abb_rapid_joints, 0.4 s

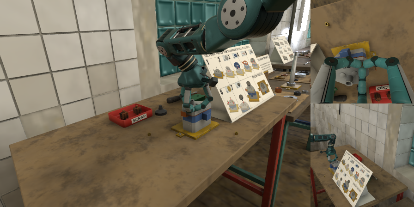R joints 3 39 48 -35 -107 -62, 538 -85 89, 0 0 -100, 57 82 0, 5, tips 0 -11 135, 9 5 135, -10 6 135. Torso joints 842. Base. Camera 100 351 346, 79 -51 -34, -56 -82 -8
MoveAbsJ [3.0,38.7,47.6,-34.8,-106.7,-62.1], vmax, fine, tool0;
g_MoveTo 5.5;
Set_thumb [0.0,-11.2,135.2];
Set_index [9.4,5.4,135.1];
Set_middle [-9.6,5.5,134.8];
Set_torso [841.8];
Set_base [0.0,0.0,0.0];

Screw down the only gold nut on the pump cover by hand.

MoveAbsJ [3.3,39.4,46.2,-33.8,-107.8,-59.6], vmax, fine, tool0;
g_MoveTo 8.3;
Set_thumb [0.0,-12.2,135.2];
Set_index [9.9,6.0,135.7];
Set_middle [-11.2,6.6,135.0];
Set_base [0.1,0.0,0.0];
